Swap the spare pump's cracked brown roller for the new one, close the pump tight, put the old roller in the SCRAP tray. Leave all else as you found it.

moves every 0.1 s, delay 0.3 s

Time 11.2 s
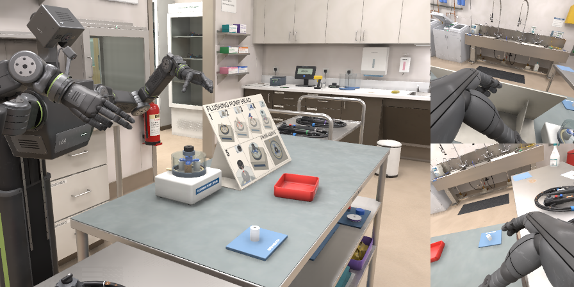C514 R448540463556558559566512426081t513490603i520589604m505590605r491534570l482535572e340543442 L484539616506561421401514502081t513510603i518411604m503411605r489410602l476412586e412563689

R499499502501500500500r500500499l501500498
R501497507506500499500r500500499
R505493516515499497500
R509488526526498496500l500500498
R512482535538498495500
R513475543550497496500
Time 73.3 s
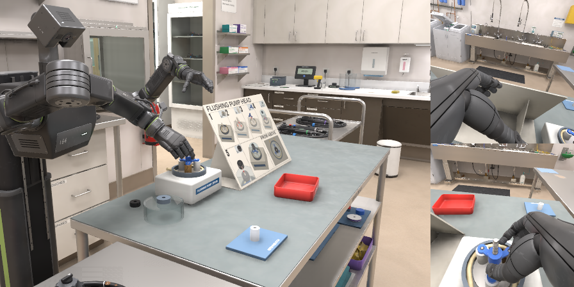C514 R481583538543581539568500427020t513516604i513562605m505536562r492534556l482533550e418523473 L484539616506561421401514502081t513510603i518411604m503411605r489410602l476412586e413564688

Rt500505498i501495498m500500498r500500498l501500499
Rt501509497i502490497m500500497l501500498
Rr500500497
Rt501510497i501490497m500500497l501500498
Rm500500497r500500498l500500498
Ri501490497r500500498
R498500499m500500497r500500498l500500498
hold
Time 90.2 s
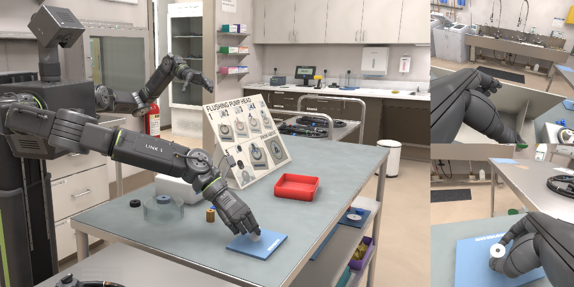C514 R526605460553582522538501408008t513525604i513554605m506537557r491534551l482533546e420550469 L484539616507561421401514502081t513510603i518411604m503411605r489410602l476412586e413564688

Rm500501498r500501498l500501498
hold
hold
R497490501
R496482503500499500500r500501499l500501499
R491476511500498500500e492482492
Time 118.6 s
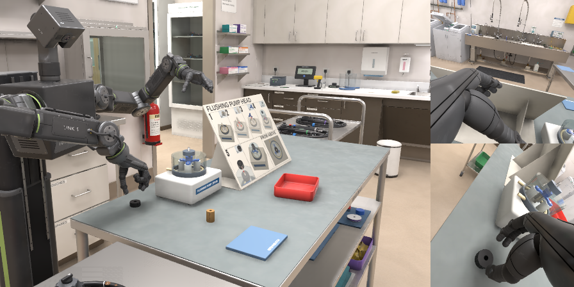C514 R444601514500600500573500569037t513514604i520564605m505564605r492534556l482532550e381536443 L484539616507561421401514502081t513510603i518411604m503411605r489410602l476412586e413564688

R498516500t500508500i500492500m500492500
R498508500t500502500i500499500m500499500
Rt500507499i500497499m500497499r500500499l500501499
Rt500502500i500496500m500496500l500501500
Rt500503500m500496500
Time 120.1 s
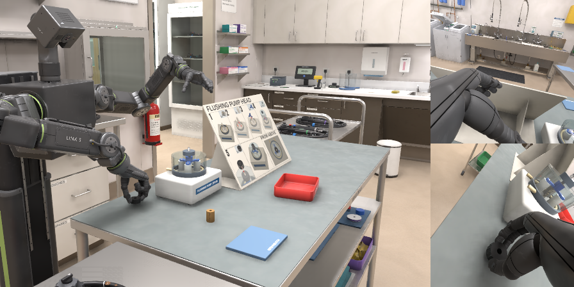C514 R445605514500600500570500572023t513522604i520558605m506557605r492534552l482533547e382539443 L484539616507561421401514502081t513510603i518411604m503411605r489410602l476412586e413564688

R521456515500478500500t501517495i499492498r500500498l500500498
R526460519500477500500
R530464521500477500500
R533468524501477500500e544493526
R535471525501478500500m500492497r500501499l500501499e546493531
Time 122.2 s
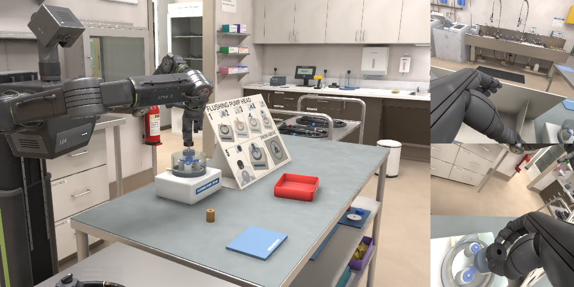C514 R482572540500600500483500599022t513522604i520557605m505557605r492535547l481535543e425532480 L484539616506561421401514502081t513510603i518411604m503411605r489410602l476412586e413564688

R498506499
R498506500
hold
hold
R499500500
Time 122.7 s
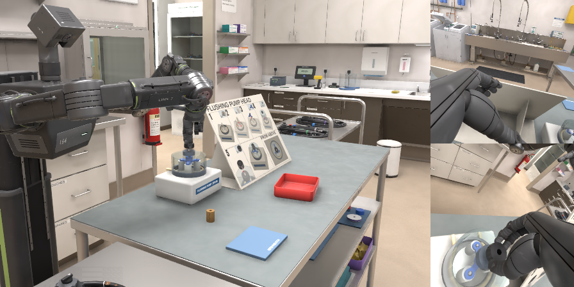C514 R482573539500600501483499599022t513522604i520557605m505557605r492535547l481535543e425533479 L484539616506561421401514502081t513510603i518411604m503411605r489410602l476412586e413564688

hold
hold
R499500500500523499500t501518494i498491497r499501500
R499500500500546500500e477478474
R499500499500562500500
R499500499500567500500
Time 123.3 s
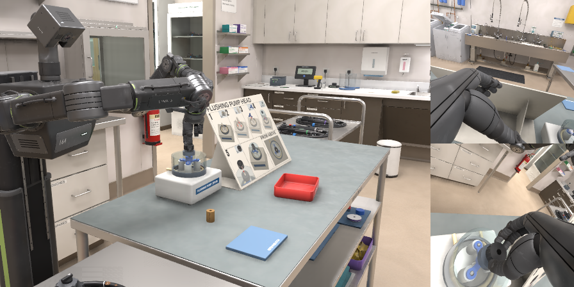C514 R482574539500600501484499599022t513522604i521557605m505556605r492535547l481535543e425534479 L484539616506561421401514502081t513510603i518411604m503411605r489410602l476412586e413564688

R499500500500568500500e472433509
R499500501501568500500
R498500501501567499500
R498500499501567499500e484432576
R499500498500567499500t504520494i499494499e495461563
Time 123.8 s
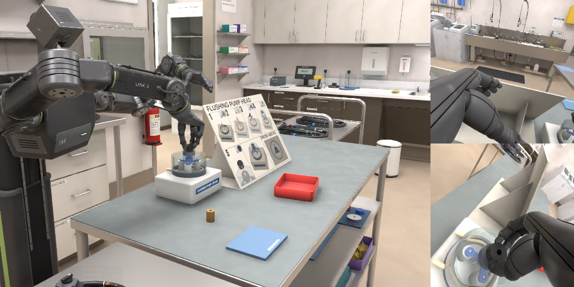C514 R482575539500600498568501574022t512521604i520556605m505556604r491536547l481535543e415518473 L484539616507561421401514502081t513510603i518411604m503411605r489410602l476412586e413564688

R500500498500569499500e510492542
R500500498499569499500e523513527
R500500499499570499500t505519495i498492498e531524525
R499501499499570499500
R499501500499568500500t502516496i499493498m500495498
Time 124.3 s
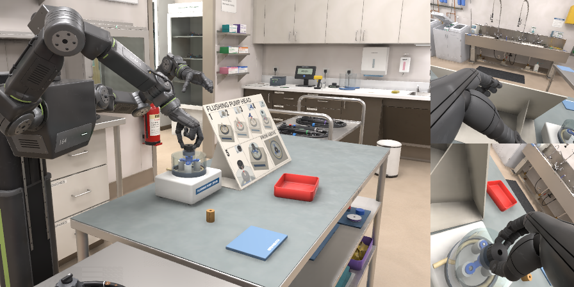C514 R482575539499600501597501474022t511522604i520557605m505556605r491536547l481535543e411495498 L484539616507561421401514502081t513510603i518411604m503411605r489410602l476412586e413564688

R498501500499552500500t500507499i500498500m500499500e518514540
R498500500499530501500t500501499i501501500m500501500
R498501500499495501500t501500500i500502500m500502500
R498501499500464501500t501499500i500503500m500502500
R498500500500442501500t501499500i500503500m500503500e489500447
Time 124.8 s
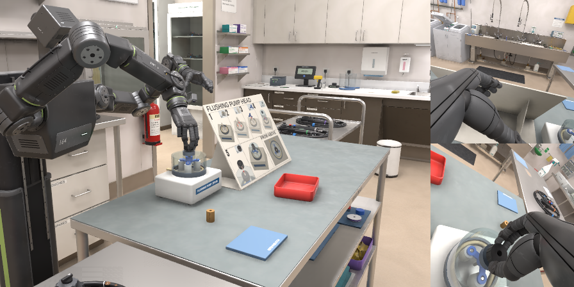C514 R482575539501600500547500412024t511520604i520556605m505556605r491536547l481535543e419501510 L484539616507561421401514502081t513510603i518411604m503411605r489410602l476412586e413564688

R497500500501432500500t501496500i500506500m500505500r500500501l500500501e492517427
R497499500501430500500t500493500i500507500m500507500l500499503
R498499499501429499500t501494500r500498505l501498504
R498498499501429499500t500497500r500499503
R498498499501429499500l500500502
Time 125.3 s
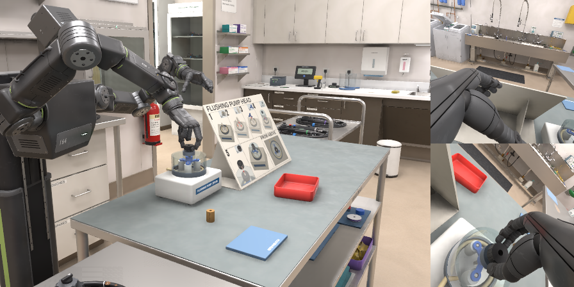C514 R482575539499600500589501455032t512516604i520562605m505561605r491536548l481535544e417502498 L484539616506561421401514502081t513510603i518411604m503411605r489410602l476412586e413564688

R499498499501430499500m501501500r501499503l500500501
R501498498501430499500t500501500l500500501
R501499498502430499500l500500501
R501499498502429500500t500503500i500498500m500498500r500500502l501499502
R499499499503428500500t500508500i500493500m500493500e529544520
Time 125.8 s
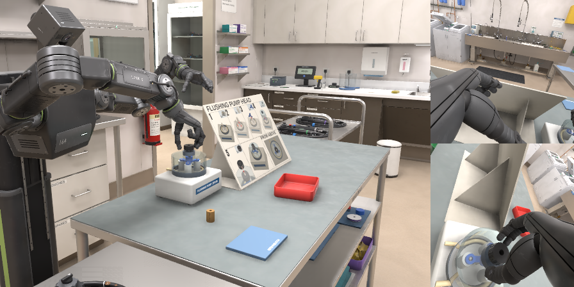C514 R482575540499600498584502554041t512512604i520566605m505566605r492534552l481534548e414516473 L484539616507561421401514502081t513510603i518411604m503411605r489410602l476412586e413564688

R498499500503430501500t500512500i500488500m500489500e530527534
R497499501503449501500t500502500i500499500m500499500e522510531
R497499501503471501500t501506499i500498500m500498500r500500499l500500499
Rt501513496i499496498m499497498r500500498l500500498
R498499499501497500500t501518495i499492498m499492497r500500497
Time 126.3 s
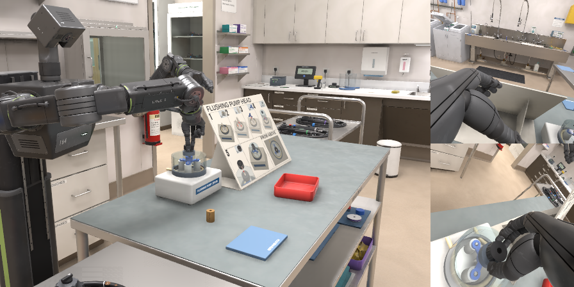C514 R482575539500600499492501600026t513520605i520559605m506558605r492533555l482533550e424536477 L485539616507561421401514502081t513510603i518411604m503411605r489410602l476412586e413564688

Rl501500498
Rt501517495i499492498m500492498r500500498l501500498
R499498500499510500500r500500498
R499499500499532500500m500493498r500500498l500500498
R499499499499552500500t501518495m500494498r500500498l500500498e475478471
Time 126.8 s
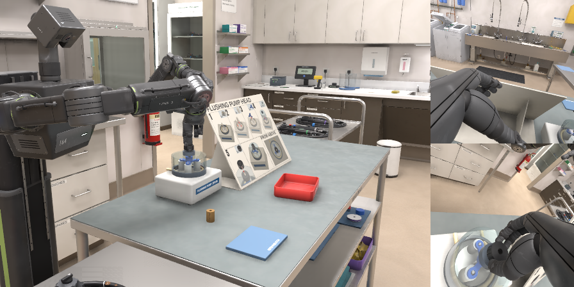C514 R482575539500600500483500598023t513522604i520558604m505557604r492533552l483533547e425536479 L484539616506561421401514502081t513510603i518411604m503411605r489410602l476412586e413564688

R498499499500564499500
R498499500501567499500r499501498l500501498e472450487
R499499500502568499500 Le498496502
R499499500502568499500
R499499500501569499500e489438541
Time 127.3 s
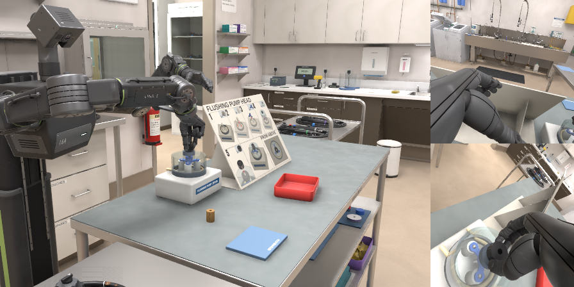C514 R482575539500600498541502591023t513522604i520557604m505557604r492533550l483533545e419530472 L484539616507561421401514502081t513510603i518411604m503411605r489410602l476412586e413564688

R499499500501569499500t503518495r500501499l500501499
R500498500500570499500e507469551
R500498499500570498500e518492544
R500499499499570499500
R500499499499570499500e522504553
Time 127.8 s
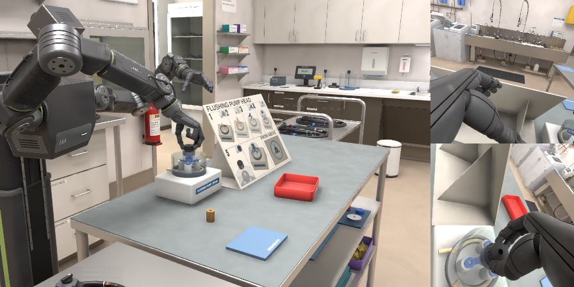C514 R482575539498600500599502514022t511522604i520557604m505557604r491535548l482534543e412504481 L484539616507561421401514502081t513510603i518411604m503411605r489410602l476412586e412563689

R499499499499570500500e519503561
R499499500498561500500t501511497i500496499m500497499r500501500e513502560
R499498500499542500500t500501500i500501500m500501500r500501500e507500547
R499499500499513500500t501500500r500499500e502499518
R498499499500478500500t502499500i500502500m500502500r500499500
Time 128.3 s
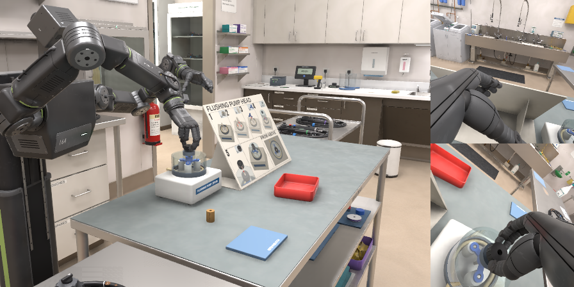C514 R482575539500600501564501423023t512521604i520556604m505556604r492535547l482535543e419502502 L484539616507561421401514502081t513510603i518411604m503411605r489410602l476412586e412563689

R498500499500451501500t502499500i500503500m500502500
R497500500500436501500t501499500i500504500m500503500e490508437
R497499501500431500500t500494499i500507500m500506500r500500502l500499502e492523425
R498499500501430500500i500505501m500506501r500501504
R498499499501430500500t500496500i500504501r500499504l500499505
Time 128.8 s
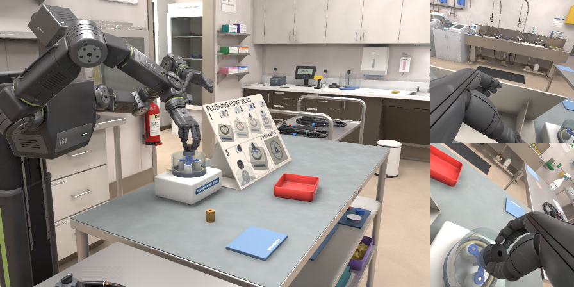C514 R483575539500600500572500430029t513517605i520559604m505559604r492535547l482535543e418500506 L484539616506561421401514502081t513510603i518411604m503411605r489410602l476412586e412563689

R498499499501429499500l500500503
R498499499501429499500r500500502l500500502
R500498498501430499500r500500502l500500501
R501498498502430499500l500500501
R501499498502429500500r500500502l500500501e518554495
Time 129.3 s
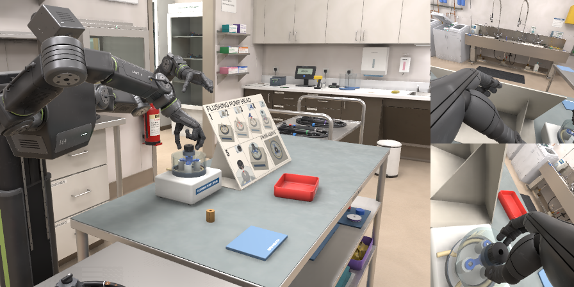C514 R482575540499600498593502536040t513512604i520566605m505565605r492534552l482534547e414514474 L484539616507561421401514502081t513510603i518411604m503411605r489410602l476412586e412564689

R500500499503428500500t500505500i500495500m501495500r500500502l501499502
R499500500503428501500t500511500i500489500m501489500l501499502e529536528
R497499501503439501500t500503500i500499500m500499500e527519534
R497498501503460501500t501509498i500496499m500496498r500500499l500500499
Rt501513496i499494498m499495497r500500497l500500498
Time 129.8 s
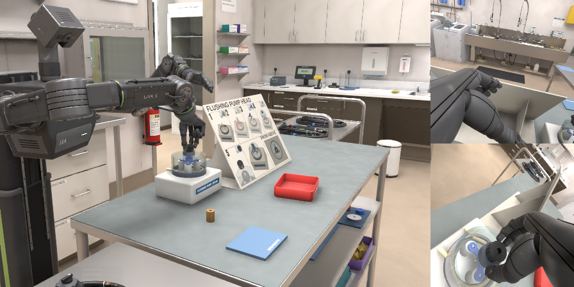C514 R483575539500600497527502596036t513515605i520563605m505563605r492534555l482533549e419531470 L484539616507561421401514502081t513510603i518411604m503411605r489410602l476412586e412564689

Rt502520495i499489498m500489497
Rt501519495l501500498
Rt501517495i499491498r500500498l501501498
R498499500500503500500t501517495r500500498
R498499500500521500500r500500498l500500498e490492486
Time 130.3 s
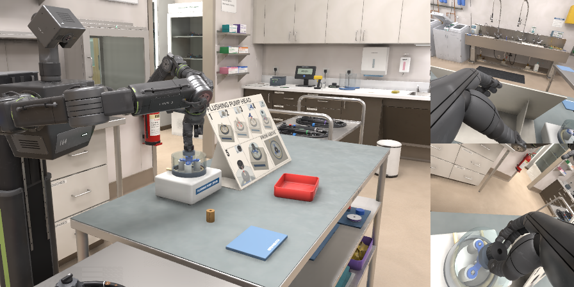C514 R482575539500600500483500598023t513522604i520558605m505558604r492534553l482533548e425536479 L484539616507561421401514502081t513510603i518411604m503411605r489410602l476412586e412564689

R498499500499542500500r500500498l500500498
R498499499499559499500
R498499499500566499500t502518494i499493498r500500498l500501498e471458480
R498499500501568499500
R498499500502568499500
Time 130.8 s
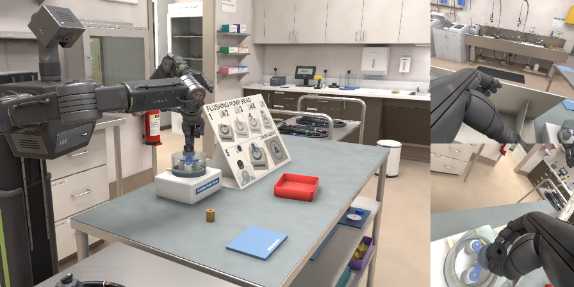C514 R482575539500600499512502599023t513521604i520557605m506557605r492534550l482533545e423534475 L484539616506561421401514502081t513510603i518411604m503411605r489410602l476412586e412564689

R498499500501568499500r499501499l500501499
R498499500501569499500e493444545
R499499500500569499500
R500499499499570498500t505518495m499491497r500501499e512480548
R500498499499570498500e522498544
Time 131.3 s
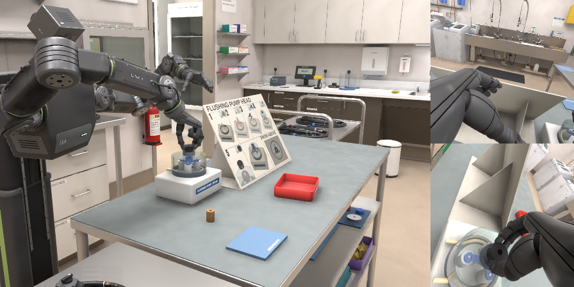C514 R482575539498600499590502543023t511522604i520557605m506557605r492534548l482535543e412512475 L484539616506561421401514502081t513510603i518411604m503411605r489410602l476412586e412564689

R500499499499570499500e523503550
R500499499499570499500e520501559
R499499500498567500500t503515496i499494499m500494498r500501500e516501565
R499498500498552500500t501506499i500498500m500498500e510500554
R499498500498530500500t499500500i500501500m500501500r500499500
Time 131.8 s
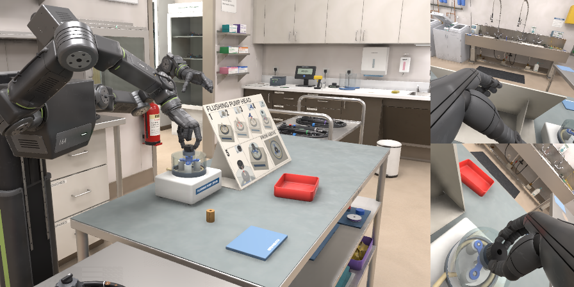C514 R482575539499600501584501446023t512521604i520557605m505556604r492535547l482535543e417502494 L484539616507561421401514502081t513510603i518411604m503411605r489410602l476412586e412563689

R499499499499495500500t500499500i500502500m500501500r500499500
R499499499500463500500t501499500i500502500m500502500
R498499499500442500500t501498500i500503500m500502500e489500447
R497499500500433500500t501495500i500505500m500505500r500500501l500500501e492517427
R498499499500430500500t500493500i500506500m500506500r500500503l500499503
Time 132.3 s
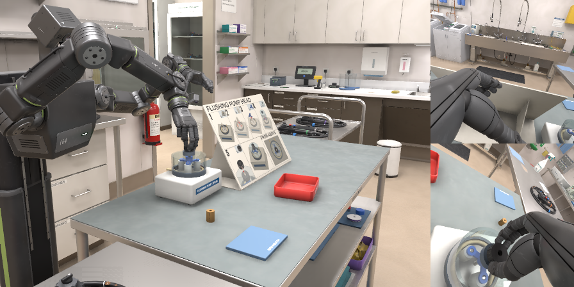C514 R482575539500600500551500414027t511519604i520558605m505558605r492535547l482535543e420501511 L485539616506561421401514502081t513510603i518411604m503411605r489410602l476412586e412563689

R499499499501429499500t500495500i500505500m501506500r500499503l501498503
R499499499501429499500r500499505l500498504
R498499499501429499500l500500503
R499498498501429499500r500500503l500500503
R500499497501429499500r500500503l501500503
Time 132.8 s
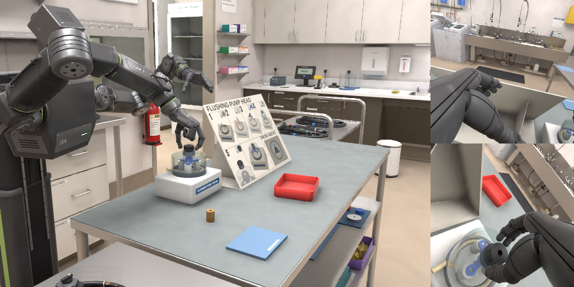C514 R482575539499600499600501495040t512512604i520565605m505565605r492534550l482533545e416507485 L484539616506561421401514502081t513510603i518411604m503411605r489410602l476412586e412563689

R501499497502429499500r500500502
R501499498502429499500t500503500i500498500m500498500r500500502e521551503
R500499499503429500500t500508500i500492500m500492500
R498499500503431500500t500512500i500488500m500488500e531527534
R497499501503449501500t501502500i499500500m500499500e524512532
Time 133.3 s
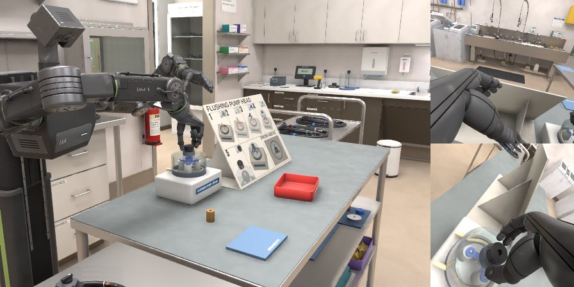C514 R482575539500600497555502583041t512512604i520566605m506566605r492534555l482533550e416526469 L484539616507561421401514502081t513510603i518411604m503411605r489410602l476412586e412564689

R497499501502471500500t501506498i499498499m500499499r500500499l500500499
Rt501512497i499496499m500497498r500500497l500500498
Rt501518495i499492498m499493497
Rl500500498
Rt501518495i500491498m500492498r500500498l501500498
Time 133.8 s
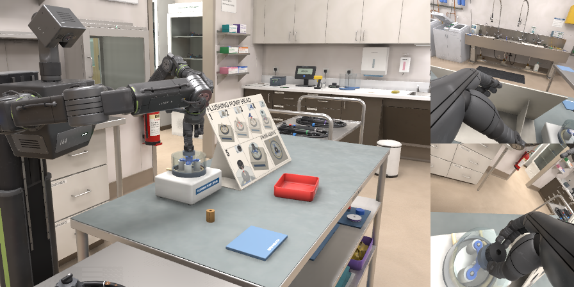C514 R482575539500600500484500599027t513519604i519559605m506560605r492534555l482533550e425536478 L485539616506561421401514502081t513510603i518411604m503411605r489410602l476412586e412564689

R499499500500511500500t501512497i500494499m500495499r500500498
R499499500499532500500t501514497i500494499m500495499r500500498l500500498
R499500499500552500500t501516496i499494499m500494499r500500498l500500498e476478472
R498500499500563500500t501515496m500495499r500500498
R498499500501567500500t501516495m500494498r500500498l500500498
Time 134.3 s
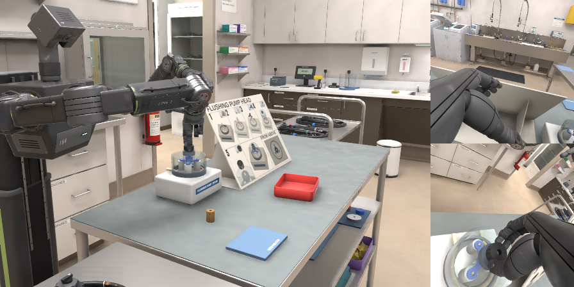C514 R482575539500600500489500599024t513521604i520557605m505557604r492534552l483533547e425536478 L485539616506561421401514502081t513510603i518411604m503411605r489410602l476412586e412564689

R499500501501568499500t502518495i499492498m500493498r500501498l500501498e476438507
R499500501502569499500
R498500500501569499500e489437541
R499500500501569499500t504518494r499501499l500501499
R500500499500569499500e507470551
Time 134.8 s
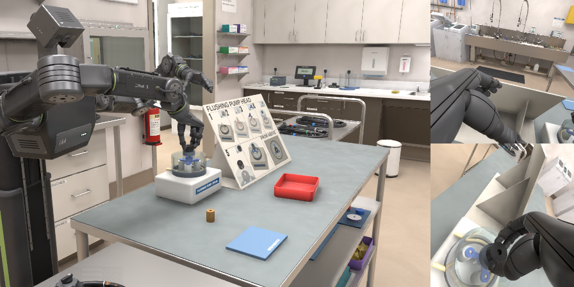C514 R482575539499600498573502568023t512521604i520556605m505557604r492534548l482534544e415520471 L484539616506561421401514502081t513510603i518411604m503411605r489410602l476412586e412564689

R500499499499569498500t506518495i498493498m499492497e518492544
R500499499499570499500
R500500499499570499500e523504553
R500500499499570500500e520502562
R499500500498561500500t502511497i499496499m500497499e514501561
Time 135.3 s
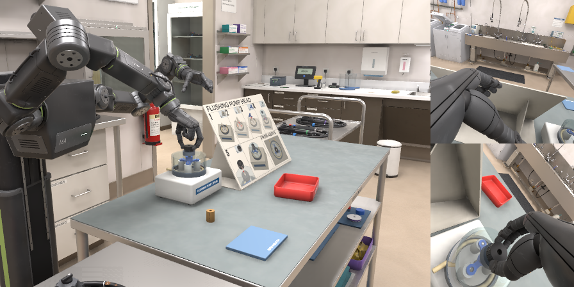C514 R482575539499600501597501474023t512522604i520557605m505557605r491535547l482535543e414501489 L484539616507561421401514502081t513510603i518411604m503411605r489410602l476412586e412564689

R499499500498543500500t500502499i501500500m500501500e508501547
R498499500499513500500t500499500i500501500m500502500
R498499499499478500500t501499500i500502500m500502500e495497485
R498500499500451501500t501499500i500503500m500502500
R497500500500436501500t501498500i500504500m500503500e491509437
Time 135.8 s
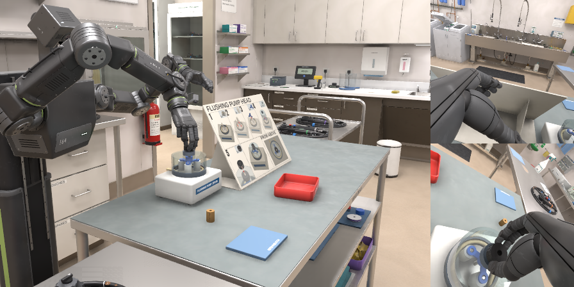C514 R482575539500600500545500410025t511520604i520557605m504557604r491535547l482535543e420502510 L484539616506561421401514502081t513510603i518411604m503411605r489410602l476412586e412563689

R497499500500431500500t500493500i500507501m500507501r500500501l500499502e492522426
R498499500501429500500m501506501r500499505l500498504
R499499499501429499500t500496500
R499499499501429499500i500502500r500499503
R499499499501429499500r500500502l501500501
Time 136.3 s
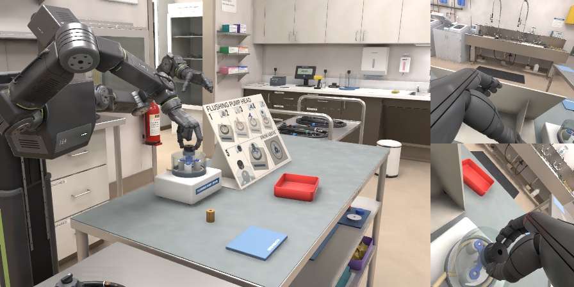C514 R482575539499600499597501474038t513513604i520564605m505564605r491535549l482534544e416506488 L484539616507561421401514502081t513510603i518411604m503411605r489410602l476412586e412563689

R500498498501430499500r500500502l501500501
R501499498502430499500l501500501
R501499498502430499500r500500502l500500501e518555495
R500499498502429500500t500505500i500495500m500495500r500500502l500500503
R498499499502428500500t500511500i500489500m500489500e531535529
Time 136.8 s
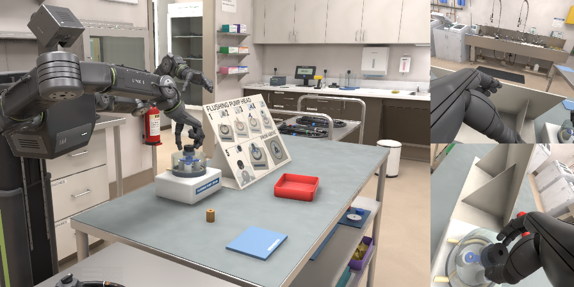C514 R482575540499600498578502563041t513512604i520566605m505566605r491534553l482533547e414519471 L484539616507561421401514502081t513510603i518411604m503411605r489410602l476412586e412564689

R497499501503438501500t500512500i500488500m500489500e528519535
R497499501503460501500t500505499i500498499m500498499
Rt501508498i499497498m500498498r500500498l500500498
Rt502516495i499495498m500496497l501500498
Rt501515496i499495499r500500497
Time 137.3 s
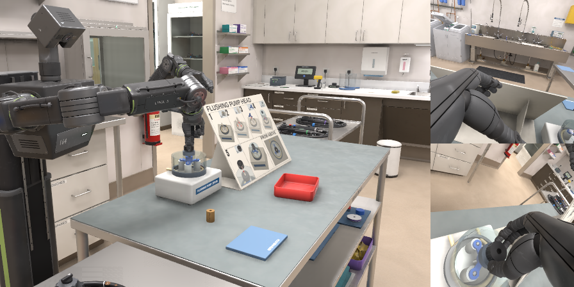C514 R482575539501600499492501600025t512520605i520558606m505557606r491534555l482533550e423536476 L485539616507561421401514502081t513510603i518411604m503411605r489410602l476412586e412564689

Rt501510497i500496499m500496498l501501498
R498499501500502500500t501512497i499494499m500494498r500500498l501500498
R498499500500520500500t501514496i499493498r500500498l500500498e490491487
R498499500500542500500t501515496r500500498l500500498
R498499499500560500500m500494499r500500498l500500498
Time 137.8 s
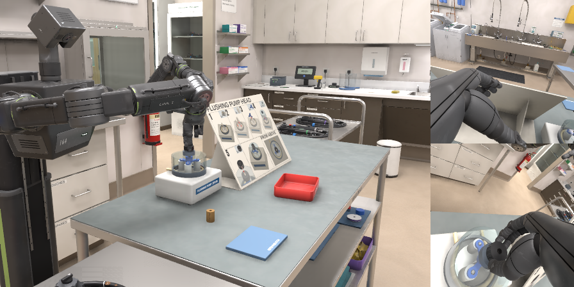C514 R482575539500600500483500599024t513522604i520558605m505558604r492534552l483533547e425537479 L485539616506561421401514502081t513510603i518411604m503411605r489410602l476412586e412564689

R498499500500566499500t501517495i499493498m500493498r500500498e471458480
R499499500501568499500t502518495i499492499m499492498r500501498l500501498
R499499500501568499500r500501498
R499499500501568499500t503518495
R499499500501569499500e494445545
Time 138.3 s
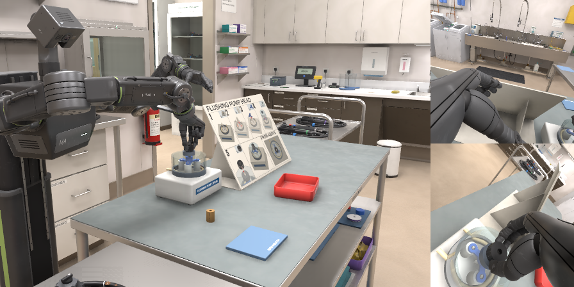C514 R482575539500600498550502587023t511522604i520557604m506557604r492534550l482533545e418528471 L484539616507561421401514502081t513510603i518411604m503411605r489410602l476412586e412564689

R499499500500569499500
R500499499500570498500t504518495r500501499l500501499e512480548
R500499499499570498500e521499543
R500499499499570499500e523503549
R499500499499570500500e521502558
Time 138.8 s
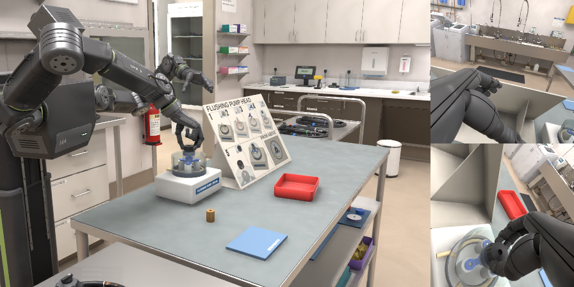C514 R482575539498600500600502505022t510522604i520557605m504557605r492535548l482534543e412504483 L484539616506561421401514502081t513510603i518411604m503411605r489410602l476412586e412563689

R499500500498567500500t503515496i499494498m500495498e517501564
R499499500498552500500t501506499i500498500m500498500e510501554
R499499500499530500500t500500499i500501500m500501500
R498499499499495500500t501499500i500502500m500501500
R498500499500463500500t501499500i500503500m500502500
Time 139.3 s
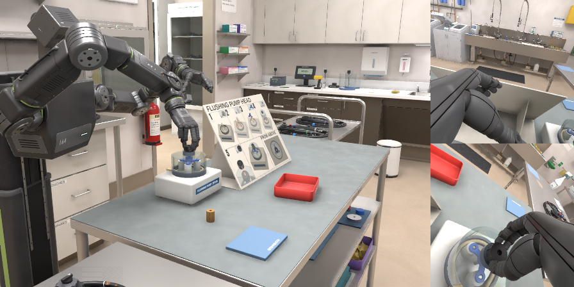C514 R482575539500600501557501418023t511521604i520556605m504556605r492535547l482535543e419502504 L484539616507561421401514502081t513510603i518411604m503411605r489410602l476412586e412563689

R498500499500442500500t501498500i500503500m500502500e489499448
R497500500500433500500t500496500i500505500m500505500r500500501l500500501e492517428
R498499500500430500500t501493500i500507500m500507500r500500503l500499503
R499499499501429500500t501495500m501506500r500499503l501497503
R499498499501429500500i500503500r500499506l500499503
